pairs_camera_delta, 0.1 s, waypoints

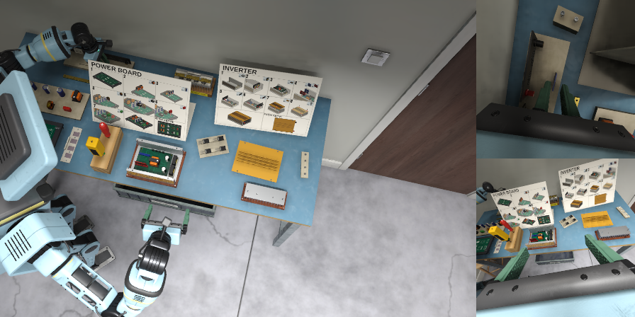R -225 171 1373, 6 -57 82, 99 13 1, 110. L -594 -422 1892, 18 38 91, -21 92 -34, 20. Base. Camera 1738, 6 -34 -94

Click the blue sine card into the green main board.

R: position x=+0 y=+0 z=+0 rotation rx=-0.5 ry=-0.1 rz=+0.2 | L: position x=+0 y=+4 z=+12 rotation rx=+0.4 ry=+0.8 rz=+0.2 | base forward=+0 left=+0 turn_left=+0.0
